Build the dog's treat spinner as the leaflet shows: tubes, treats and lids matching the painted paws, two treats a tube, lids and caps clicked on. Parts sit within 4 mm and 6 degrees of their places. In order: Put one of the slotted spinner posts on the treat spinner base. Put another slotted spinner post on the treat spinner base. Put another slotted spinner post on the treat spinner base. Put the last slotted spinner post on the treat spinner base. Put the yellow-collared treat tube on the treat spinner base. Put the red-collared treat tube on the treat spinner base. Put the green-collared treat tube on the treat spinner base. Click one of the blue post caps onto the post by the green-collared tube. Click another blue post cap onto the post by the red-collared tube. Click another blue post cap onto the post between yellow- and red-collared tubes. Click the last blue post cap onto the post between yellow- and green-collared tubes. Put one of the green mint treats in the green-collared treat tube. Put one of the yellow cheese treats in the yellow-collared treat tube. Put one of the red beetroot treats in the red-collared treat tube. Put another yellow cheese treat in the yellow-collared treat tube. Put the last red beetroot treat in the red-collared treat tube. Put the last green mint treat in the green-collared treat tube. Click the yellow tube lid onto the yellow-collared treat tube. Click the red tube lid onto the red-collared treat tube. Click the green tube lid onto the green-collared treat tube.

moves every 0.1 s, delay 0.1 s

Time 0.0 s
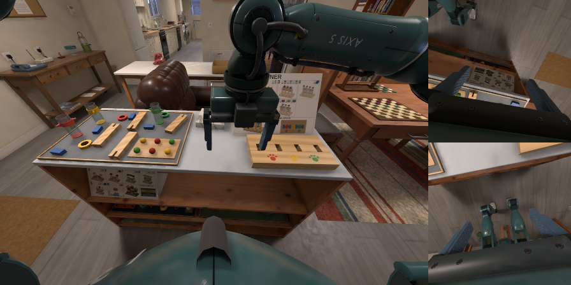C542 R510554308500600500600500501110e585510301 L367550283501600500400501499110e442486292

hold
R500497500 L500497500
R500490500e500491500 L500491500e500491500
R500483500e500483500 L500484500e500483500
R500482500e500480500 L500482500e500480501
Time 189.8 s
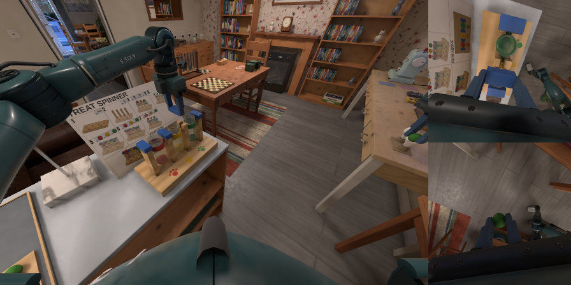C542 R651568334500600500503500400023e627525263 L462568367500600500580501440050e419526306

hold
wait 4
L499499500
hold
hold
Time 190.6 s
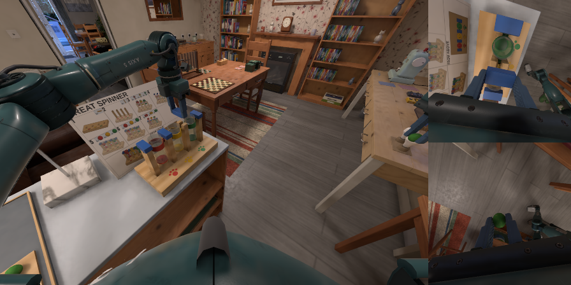C542 R651568334500600500503500400023e627525263 L462568367500600500580500440050e419526306

hold
L500502500502500500500
L500505499505500500500
L500509499510500499500
L500512499514500499500
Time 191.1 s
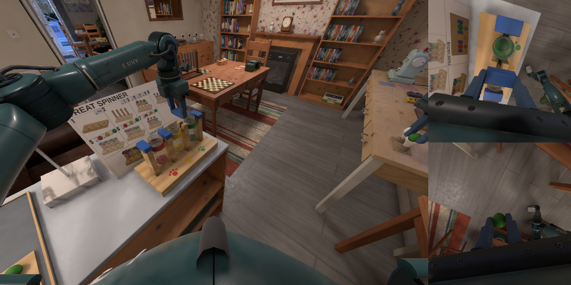C542 R651568334500600500503500400023e627525263 L462570366500600505580503440050e415527305

L500514498516500498500
L500514498514499498500
L500512499509500498500
L500509500504500499500
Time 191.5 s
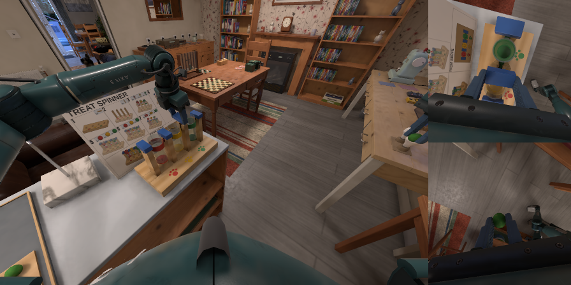C542 R651568334500600500503500400023e627525263 L462576366502597526580514442050e406531302

L500506500
L500503500
L500501502
L500501504
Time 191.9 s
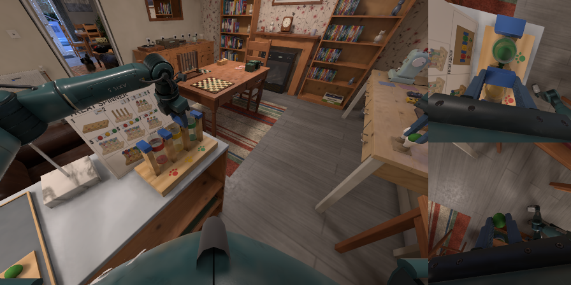C542 R651568334500600500503500400023e627525263 L462578366502596528580515442050e406531301

L500500505
L500500505
L500500504496500501500
L500502503492500502500
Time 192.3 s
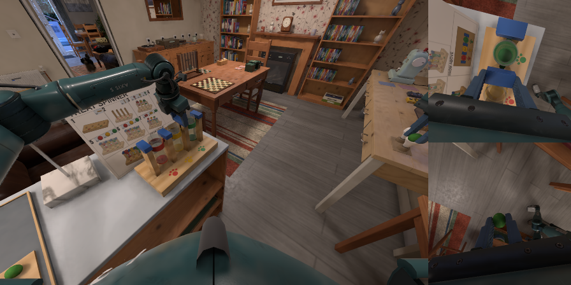C542 R651568334500600500503500400023e627525263 L462578368502596527580514442050e408531302

L501503503489500503500
L500504502487500503500
L500503501486500503500
L500503501487500503500
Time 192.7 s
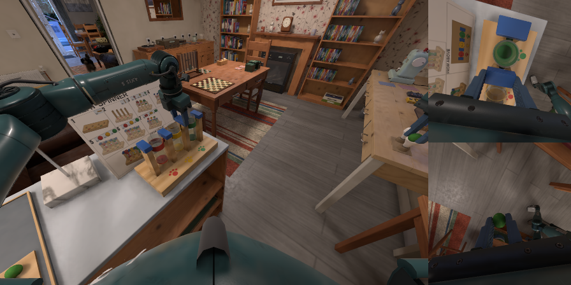C542 R651568334500600500503500400023e627525263 L462579369499600510580507440050e417531306

L500503498492500502500
L500503496
L499502496499499500500
L499501497
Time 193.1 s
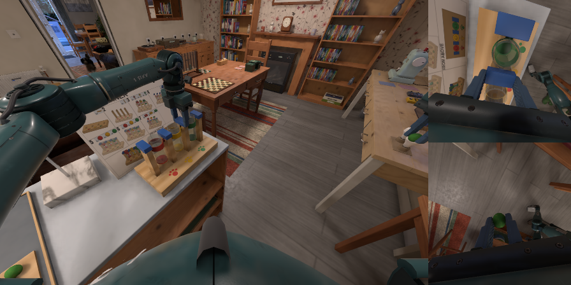C542 R651568334500600500503500400023e627525263 L462580368497600500580503440050e421531307

hold
hold
hold
L500501500
L500502500
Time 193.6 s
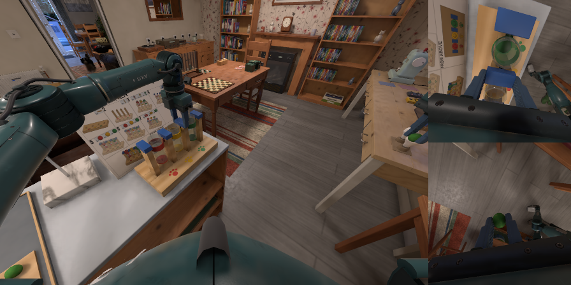C542 R651568334500600500503500400023e627525263 L462580367497600499581502441050e420531307

L500504500
L500506500
L500508500
L499510500
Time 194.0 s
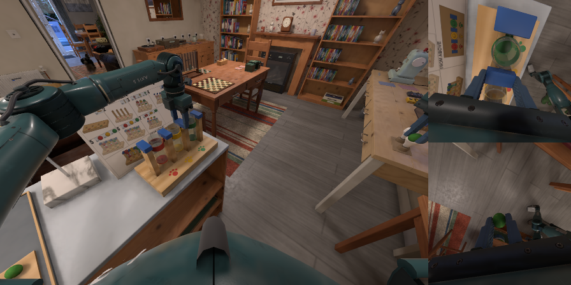C542 R651568334500600500503500400023e627525263 L462581367497600500581502441050e420532307

L499511500
L499512500
L498508500
L498505500
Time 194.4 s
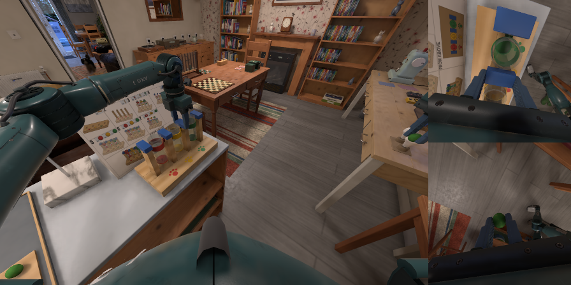C542 R651568334500600500503500400023e627525264 L463581368498600500581501441050e420532308

L499501500
L499497500
L499495500
L499494499
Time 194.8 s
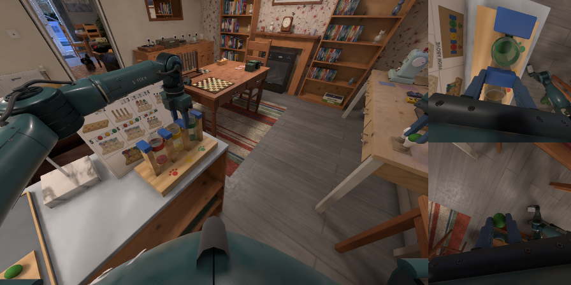C542 R651568334500600500503500400023e627525263 L463581367498600500581501441050e420532307

hold
hold
L499499500
hold
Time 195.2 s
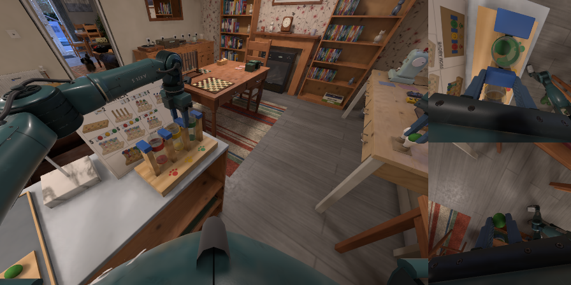C542 R651568334500600500503500400023e627525263 L463580367498600500581501441050e420531307

hold
hold
L499501499
L499503499
L499505499
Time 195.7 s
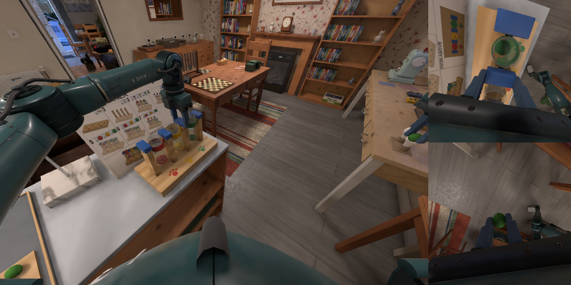C542 R651568334500600500503500400023e627525263 L463580367498600500581501441050e420532307

L499504500
L499503500499501501513
hold
hold
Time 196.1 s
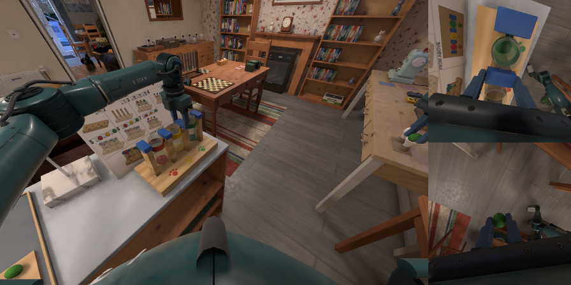C542 R651568334500600500503500400023e627525263 L462582367498600499580501440061e420532307

hold
hold
hold
L500499500
hold
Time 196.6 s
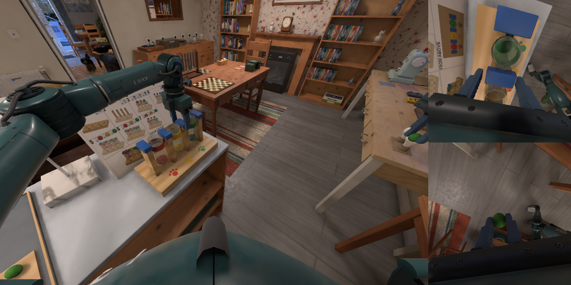C542 R651568334500600500503500400023e627525263 L462582367497600499580502440063e420532307

L500497498500501500500
L500488493501506500500
L498478484501514500500
L496475466500529499500
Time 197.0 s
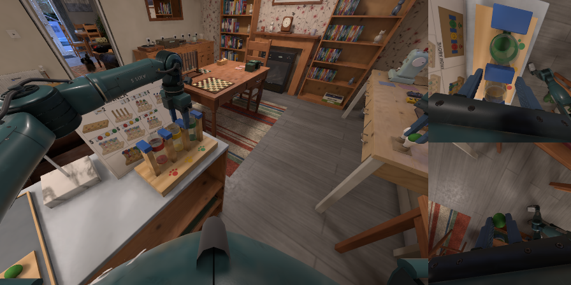C542 R651568334500600500503500400023e627525263 L462577364497600500574502433063e417530306

L494479451500543499483
L494481445500548499500
L494483448500546500500
L496488460499534500500
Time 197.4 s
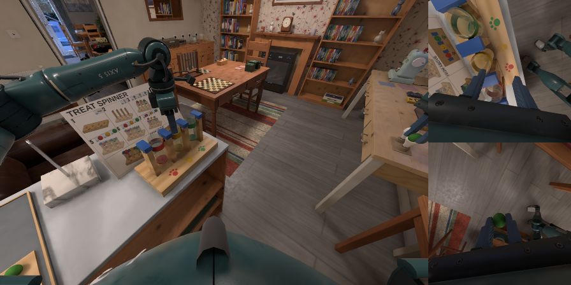C542 R651568334500600500503500400023e627525263 L460569344499600501521501402046e403528299

L498493475499522500500
L499497488499511500500
hold
hold
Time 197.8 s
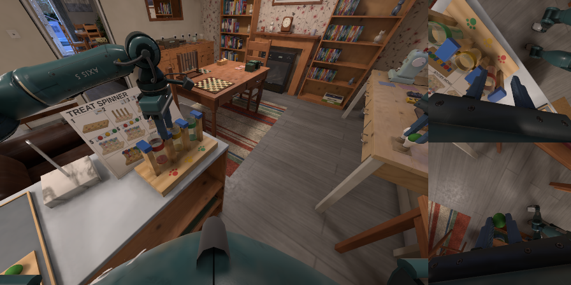C542 R651568334500600500503500400023e627525263 L460567337499600500501500400046e399528297

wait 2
B500500501
B499502506
B498506515
B496510526
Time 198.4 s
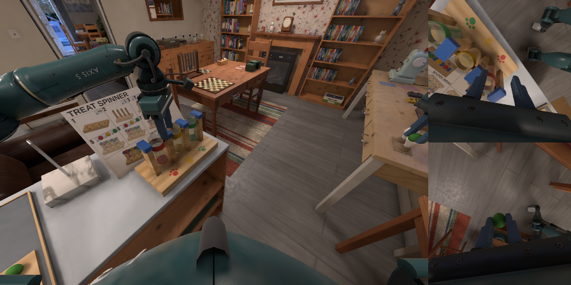C542 R651569334499600500503500400023e626525264 L460567337499600500501500400046e398528296

L498500500500500499500 B495514536
B493518546
B492521556
B491524564
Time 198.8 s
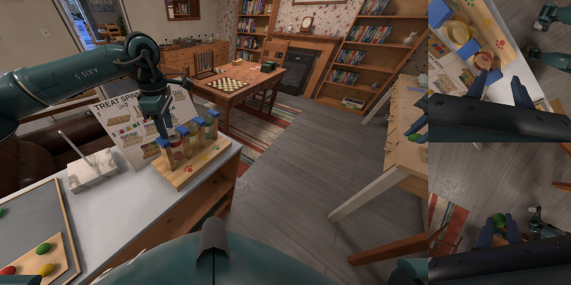C542 R651569334499600500503500400023e625525266 L460567337500600500501500400046e396528294

B490526570
B488528576
B487530581
B487531583
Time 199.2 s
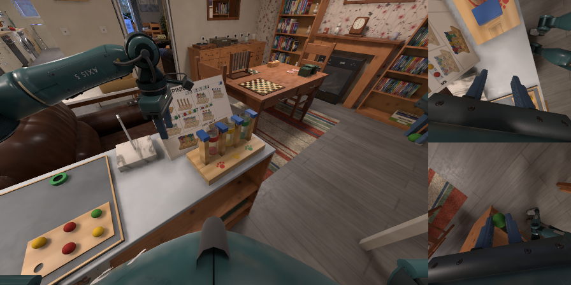C542 R651568334500600500503500400023e624525266 L460567337500600500501500400046e395528293

B487531583
B487530583
B488529580
B488528577
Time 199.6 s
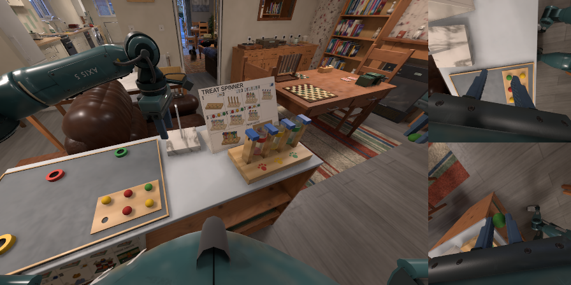C542 R651568334500600500503500400023e625525266 L460567337500600500501500400046e396528294

B489527573
B490525566
B492522558
B493518549
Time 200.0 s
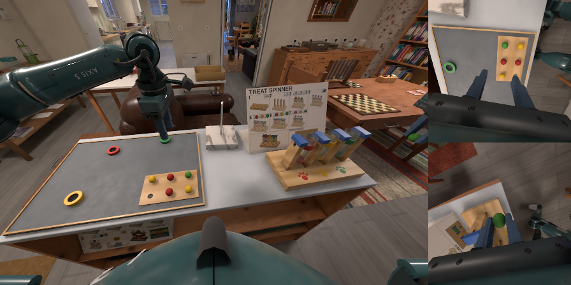C542 R651568334500600500503500400023e628525263 L460567337500600500501500400046e399528297

B494514540
B496511530
B498507519
hold
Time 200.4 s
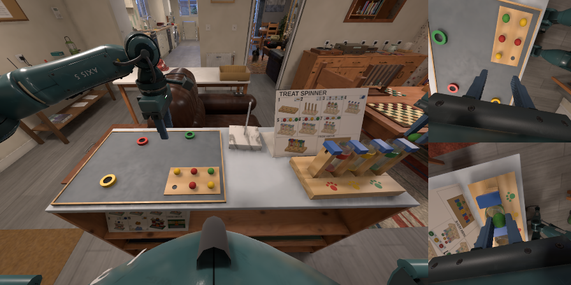C542 R651568334500600500503500400023e627525264 L460567337500600500501500400046e399528297

hold
hold
hold
hold
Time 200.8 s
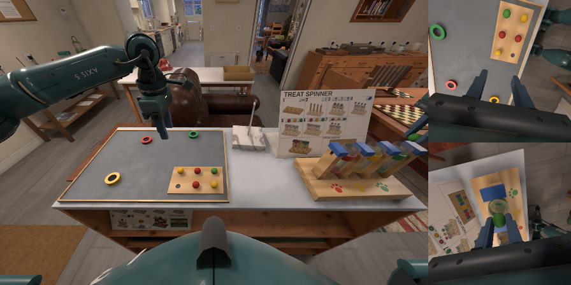C542 R651568334500600500503500400023e627525263 L460567337500600500501500400046e399528297

L500500500
hold
hold
hold
L500510500
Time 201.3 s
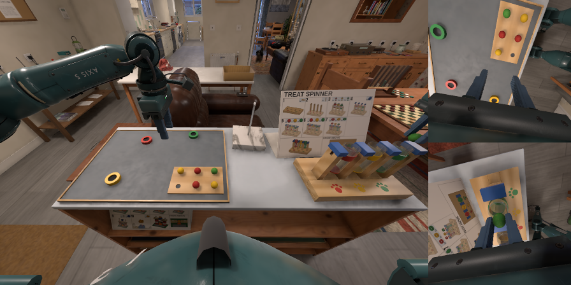C542 R651568334500600500503500400023e627525263 L460567337500600500501500400046e399528297

L501522501
L501542501
L502557502
L503565502500500499500
